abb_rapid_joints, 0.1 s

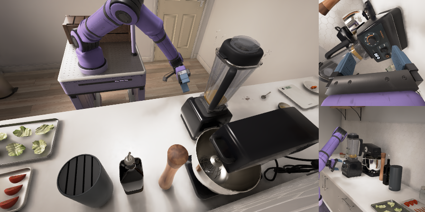R joints -32 52 44 113 58 -92 73, 652 438 1062, 96 1 -26, -25 34 -91, 94. Camera 1188 87 1580, -61 24 -75, 27 96 9
MoveAbsJ [-31.5,52.2,44.0,112.5,58.5,-91.8,72.6], vmax, fine, tool0;
g_MoveTo 93.5;

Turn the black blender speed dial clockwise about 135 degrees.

MoveAbsJ [-32.3,51.5,44.6,113.7,59.8,-93.0,73.2], vmax, fine, tool0;
